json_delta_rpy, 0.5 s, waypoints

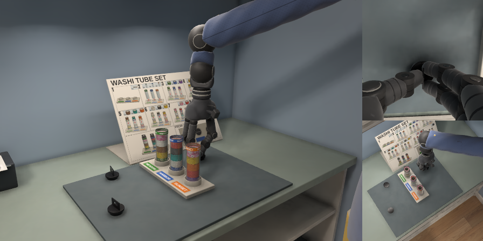R 905 -210 45, 0 0 -100, -4 100 0, 0, tips 0 -10 176, 15 9 178, -15 11 178. Base. Camera 80 304 442, 84 -45 -29, -47 -88 1

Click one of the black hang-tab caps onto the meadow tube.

{"arm": {"position": {"x": 0.4, "y": 70.7, "z": 128.1}, "rotation": {"roll": 0.0, "pitch": 0.3, "yaw": 4.0}, "thumb": {"thumb_x": 0.0, "thumb_y": 12.6, "thumb_z": -6.1}, "index": {"index_x": 0.0, "index_y": -10.8, "index_z": -4.3}, "middle": {"middle_x": 0.0, "middle_y": -9.8, "middle_z": -3.8}}}
